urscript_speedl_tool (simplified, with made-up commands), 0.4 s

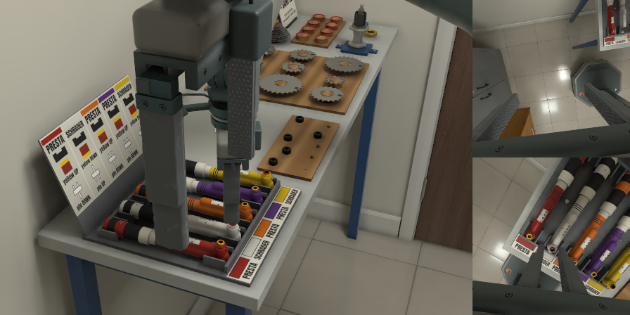R -4 610 820, 0 100 0, -4 0 100, 28. L -20 290 425, 0 100 0, 38 0 92, 128. Base. Camera 1542, 0 53 85, 100 -1 0

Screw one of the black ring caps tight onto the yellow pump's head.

right: speedl(in_tool([-0.087, 0.215, 0.000, 0.00, 0.00, -0.19]), a=5)
right: rq_move(200)
left: speedl(in_tool([0.000, 0.001, -0.001, 0.00, 0.00, 0.00]), a=5)
left: rq_move(0)
set_base([0.000, 0.000, 0.000])
